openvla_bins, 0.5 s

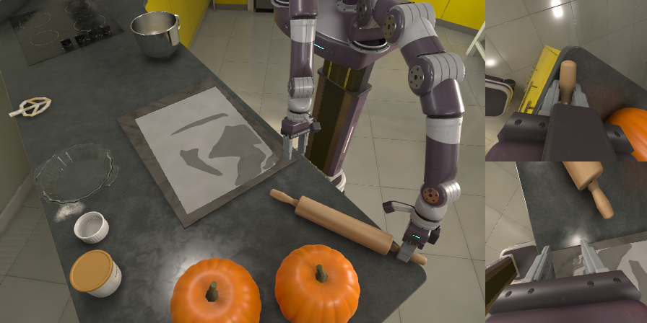R 173 -32 1013, 1 83 55, -81 33 -48, 55. L 455 254 852, -7 82 57, -60 43 -68, 27. Camera 880, -4 -61 -79

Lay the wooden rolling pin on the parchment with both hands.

128 128 128 128 128 128 150 83 135 125 130 160 168 0
